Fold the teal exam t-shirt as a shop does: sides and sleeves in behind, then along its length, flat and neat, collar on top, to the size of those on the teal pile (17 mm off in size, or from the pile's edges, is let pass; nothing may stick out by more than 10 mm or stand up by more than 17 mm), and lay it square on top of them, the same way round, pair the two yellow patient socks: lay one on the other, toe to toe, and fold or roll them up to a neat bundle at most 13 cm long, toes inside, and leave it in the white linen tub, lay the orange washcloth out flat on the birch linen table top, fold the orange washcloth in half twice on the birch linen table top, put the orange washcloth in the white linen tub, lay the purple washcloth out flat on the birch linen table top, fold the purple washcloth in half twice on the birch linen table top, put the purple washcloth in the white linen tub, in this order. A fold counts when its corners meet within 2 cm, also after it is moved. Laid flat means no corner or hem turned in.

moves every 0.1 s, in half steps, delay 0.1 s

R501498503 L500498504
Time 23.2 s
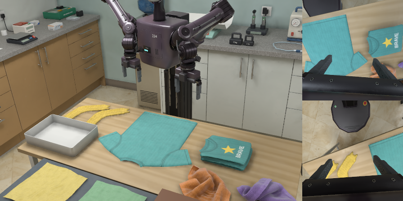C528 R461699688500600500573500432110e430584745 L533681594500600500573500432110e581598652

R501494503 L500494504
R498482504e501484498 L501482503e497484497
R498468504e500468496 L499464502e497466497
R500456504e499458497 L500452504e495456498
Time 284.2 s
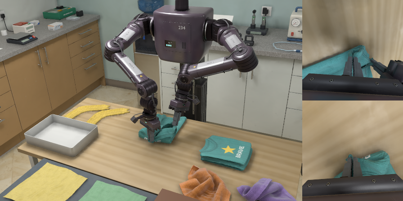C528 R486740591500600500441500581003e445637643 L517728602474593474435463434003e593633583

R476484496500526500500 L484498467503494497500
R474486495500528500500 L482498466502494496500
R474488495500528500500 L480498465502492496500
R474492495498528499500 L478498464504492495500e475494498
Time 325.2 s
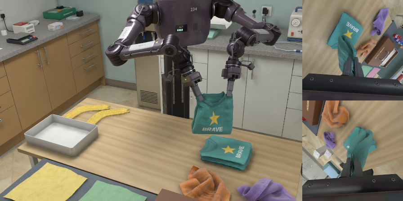C528 R549680576538585464470548582007e451635624 L582680584482585451509452413006e646635667

B521485557
B518487550
B515489541
B512492532
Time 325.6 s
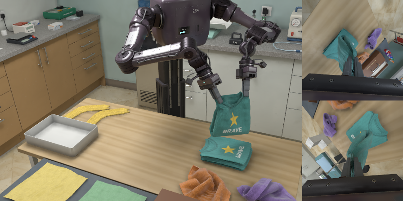C528 R568680570543585471456548576007e465635600 L599680583490585449524452416006e649635677

B508494522
B504497512
hold
hold
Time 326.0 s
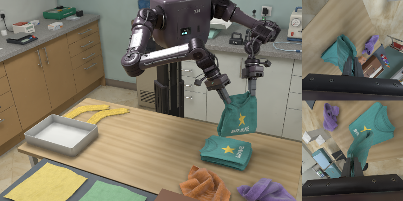C528 R576680569545585474452548573007e472635591 L606680584493585448529452417006e649635681

hold
hold
hold
hold
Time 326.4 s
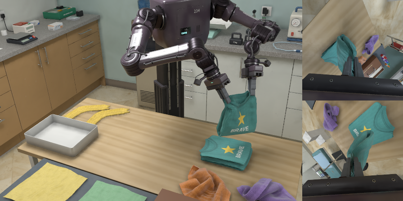C528 R575680570545585474452548573007e472635591 L605680584493585448529452417006e649635681

hold
hold
hold
hold
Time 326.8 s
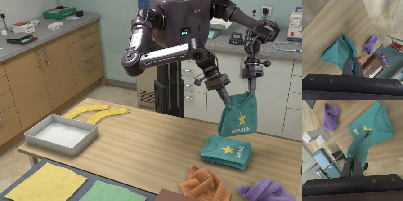C528 R575680569545585474452548573007e472635591 L605680584493585448529452417006e649635681

hold
hold
hold
hold
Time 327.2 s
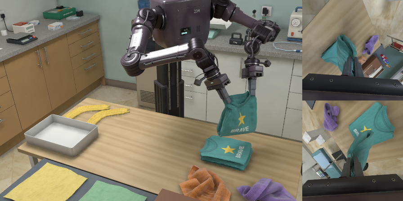C528 R575680569545585474452548573007e472635591 L605680584493585448529452417006e649635681

hold
hold
hold
hold
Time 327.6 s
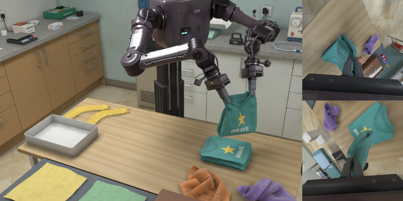C528 R575680569545585474452548573007e472635591 L605680584493585448529452417006e649635681

hold
R504498486500492500500 L502498496500492500500
R510498472500486500500 L502498490500486500500
R513498466500484500500 L502498486500484500500
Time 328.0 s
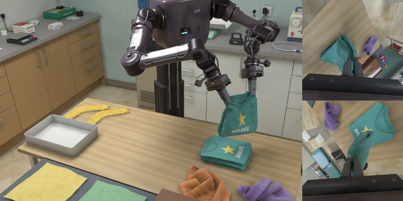C528 R576680567546585475449548572007e472635591 L606680583495585448532452418006e649635680

R513500466500482500500 L502500486500482500500
R513500466500482500500 L504498486500482500500e493490477
R514498467498482499500 L504498486500482500500e497480477
R514498469498480499500 L501498487500480500500e493486475
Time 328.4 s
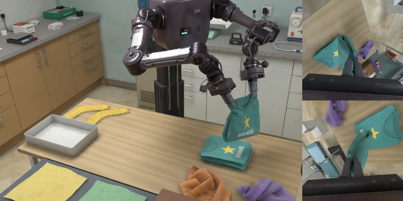C528 R579680559549585482440548565007e474634590 L607680579502585448542452423006e647634676

R512500468500480500500 L501498487500480500500e488492473
R513498466500480500500 L498498484500480500500e487488470
R514500467500480500500 L500500485500480500500e488478468
R514500467500480500500 L498500484500480500500e489474469
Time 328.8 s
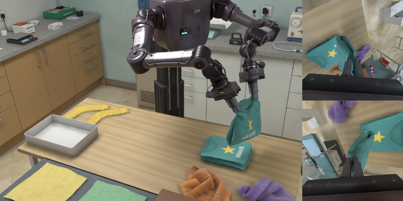C528 R582680551551585490431548555007e479631588 L607680576510585449553452430006e645631670

R512502468499480502500 L498500484500480500500e486474468
R514502467497482501500 L495502482500480500500e481486468
R515504465498482499500 L493504482500482500500e475496467
R514506467500482500500 L493506482500482500500e472500468
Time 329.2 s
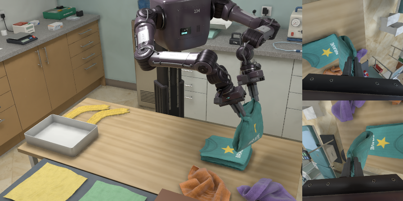C528 R586681543552586497424548544007e487627587 L606681571517585451563452439006e642626664

R514508469500482500500 L493508482500482500500
R510510478500482500500 L495510487498482499500
R504510486498484499500 L495512491498482499500
R500512496498490499500 L495514498
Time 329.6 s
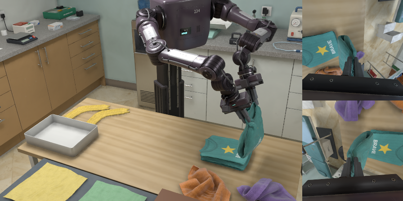C528 R589684536552585505419548533007e500621587 L605683567524585453571452448006e636626658

R494516504498496499500 L494516504500496500500
R492520509 L495522507498498499500
R491526511498500499500 L492526508
R491526511 L492526508
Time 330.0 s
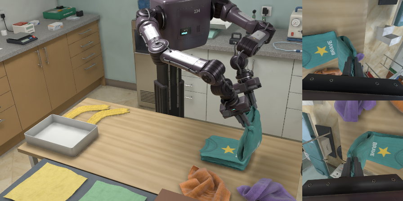C528 R588688535552585506418548530007e502622587 L604688567526585454572451451006e634628656

R489526510499500497500 L492524509499500497500
R485522513498500495500 L487520510498500495500
R480518515494500493500 L480518511496500494500
R473516517495500491500 L474516515495500491500
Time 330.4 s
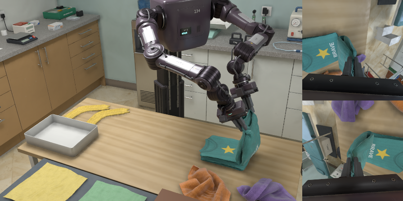C528 R586693537554584505419550530007e497627587 L602693568527584453571449451006e633631657

R470514518495500491500 L470516519495500491500
R468516519495498491500 L468516519495498491500
R467516521495498491500 L470516519495498491500
R469518521495500491500 L470518519495500491500
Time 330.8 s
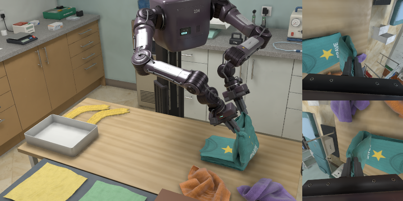C528 R579698540560580501423557528007e484633589 L595698571534580450567443453006e630634656

R470518519495500491500 L470518519495500491500
R470520519494500489500 L470520519494500489500
R470522519495500487500 L470524519494500489500
R470526519494498489500 L470526519494500489500
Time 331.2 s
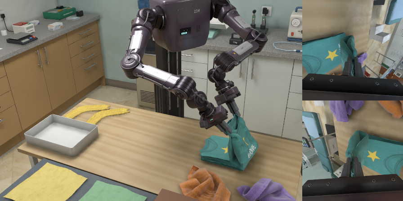C528 R572703544566575498428564526007e471639593 L588703575539575447562436455006e624638654

R472528518494498489500 L470528519494500489500
R472528518494500489500 L472528518492500488500
R473528517492500488500 L475528517494500489500
R476528516492500488500 L476526516494500489500
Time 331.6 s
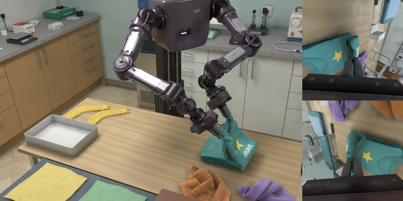C528 R565709547572569495433571522007e461643598 L581709578546569443556428459006e618643653

R478528516494500489500 L478526516493500491500
R481526514496500489500 L480526515493500491500
R482526512495500491500 L481526514495500491500
R484524512493500491500 L484526512495500491500
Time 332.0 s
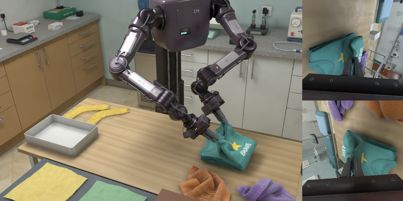C528 R560716550577563493439577520007e455645603 L576716581551563441551423462005e612646652

R484524512493500491500 L484524511495500491500
R484524511495500491500 L484524511495500491500
R487524510495500491500 L486524511495500491500
R487524510495500491500 L489524510496500494500
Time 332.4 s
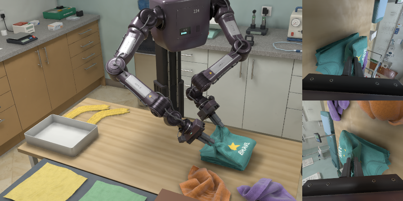C528 R557722552581557490444581516007e452648607 L573722583555557439545418464005e605648651

R490520509497500492500 L490520509496500494500
R495512507 L495510507
L498502504
hold
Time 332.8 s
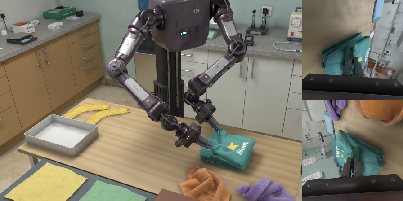C528 R555726553584554489448584515007e451650609 L571725584557554438542416466005e601649651

hold
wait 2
R501496503 L502498505
hold
R501496503
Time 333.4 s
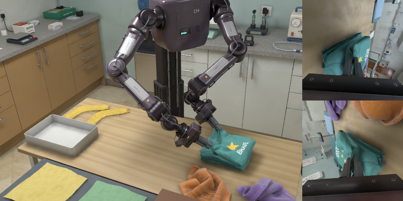C528 R555726553584554489448584515007e451650609 L571725584557554438542416466005e601649651

R501496503
hold
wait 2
Le502502501
Le512506507
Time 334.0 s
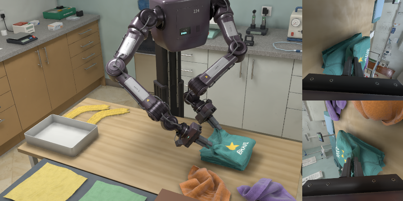C528 R555725553584554489448584515007e451650609 L571725584557554438542416466005e601649651

Le519506511
Le519504511
Le516504509
Le514504508
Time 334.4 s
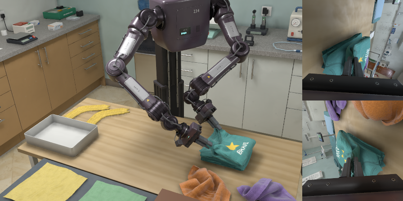C528 R555725553584554489448584515007e451650609 L571725584557554438543416466005e605651653

Le512504507
L501498503
R501498503498498499500 L498498504498500499500e503502503
L498498505499498497500
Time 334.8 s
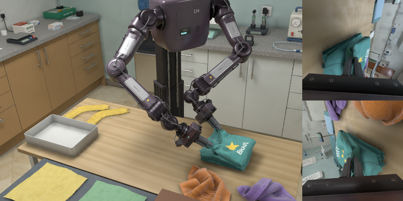C528 R555725553584554489448584515007e451650609 L571725584557554438542416466005e608652655

R500498504499496497500 L497500507499496497500
R499500506499494497500 L494500508497494497500
R499502506499494497500 L492502508497494497500
R500502504497496497500 L492502508499494497500
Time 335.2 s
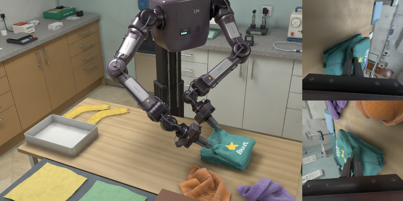C528 R555725553584553491448585513007e451650609 L570726585560552439542415468005e606654656

R499504506497494497500 L494504508499494497500
R499506508498494499500 L492506509498494499500
R499506506499494497500 L492506508497494497500
R499508508498494495500 L492506508498496495500
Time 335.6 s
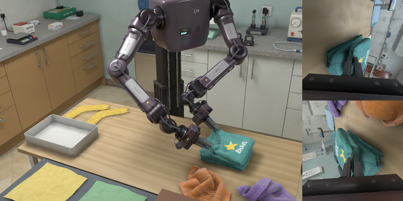C528 R555727554586551494449586510007e452650608 L568727586563551441542414470005e602655656

R495510507496496494500 L492510508498498495500
R495510507 L493512506498498495500
R496512505497498497500 L493512506497498497500
R496512505498498495500 L495512507497498497500
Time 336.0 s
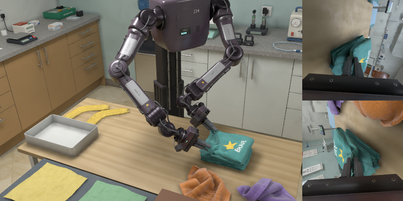C528 R554729555587548496452587507007e454651609 L566729587566548442539412472005e597656656

R496512505498498495500 L496512505497498497500
R496510505497498497500 L496510505497498497500
R497506503
hold
